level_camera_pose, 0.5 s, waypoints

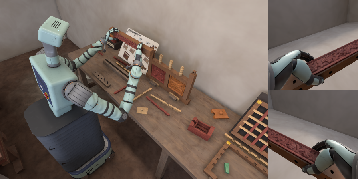R 48 619 1001, 32 1 95, 0 -100 1, 44, tips 13 9 105, 20 66 105, 6 66 105. L -130 619 1201, 98 0 19, 0 100 0, 44, tips 13 -9 105, 20 -66 105, 6 -66 105. Base. Camera 1001, 0 72 69, 100 0 0
R512655500532501595500400501044t500500500i500500500m500500500 L468655550598500519500600500044t500500500i500500500m500500500 B500500500

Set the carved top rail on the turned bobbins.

R512655500532501595500400501029t502527495i499487498m499489497 L468654550598500519500600500029t502474495i499511498m499512496 B530352499
